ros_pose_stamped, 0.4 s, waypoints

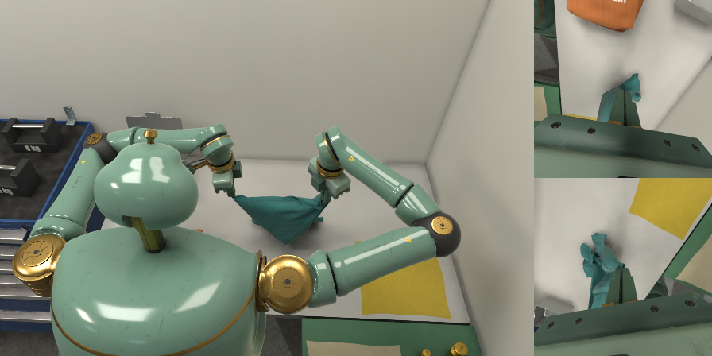R 402 -328 279, 8 -1 -100, -77 -64 -6, 2. L 408 -68 271, 12 -10 -99, 99 11 11, 1. Base. Camera -321 -246 1131, 67 7 -74, 10 -100 -1
right_pose: {position: {x: 0.4018, y: -0.3279, z: 0.2785}, orientation: {x: -0.904, y: 0.426, z: -0.040, w: 0.014}}
right_gripper: {position: 0.0021}
left_pose: {position: {x: 0.4083, y: -0.0683, z: 0.2715}, orientation: {x: 0.666, y: 0.742, z: 0.002, w: 0.079}}
left_gripper: {position: 0.0013}
base: {forward: 0.0000, left: 0.0000, turn_left: 0.000}

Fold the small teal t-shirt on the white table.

right_pose: {position: {x: 0.4317, y: -0.3250, z: 0.3385}, orientation: {x: -0.922, y: 0.376, z: -0.085, w: 0.034}}
right_gripper: {position: 0.0000}
left_pose: {position: {x: 0.4372, y: -0.0554, z: 0.3315}, orientation: {x: 0.615, y: 0.779, z: 0.025, w: 0.120}}
left_gripper: {position: 0.0000}
base: {forward: 0.0002, left: -0.0001, turn_left: 0.001}
